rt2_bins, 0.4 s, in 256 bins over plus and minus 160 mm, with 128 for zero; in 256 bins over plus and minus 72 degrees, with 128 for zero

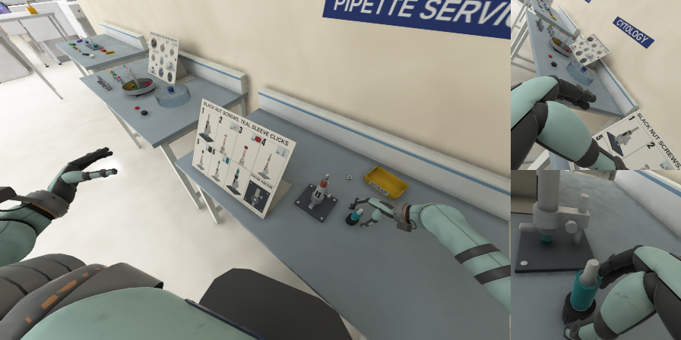R 473 -203 46, -25 42 -87, 86 51 0, 54, tips 13 6 105, 18 73 106, 4 72 105. L 248 464 329, 86 -50 -9, -49 -87 8, 81, tips 13 10 103, 18 -89 104, 3 -89 105. Base. Camera 111 28 624, 59 24 -77, 34 -94 -3

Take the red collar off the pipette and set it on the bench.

0 137 115 172 123 126 125 140 128 136 128 128 121 128 128 122 128 128 128 128 128 128 128 0 128 128 128 128 128 128 128 128 128 128 128 128
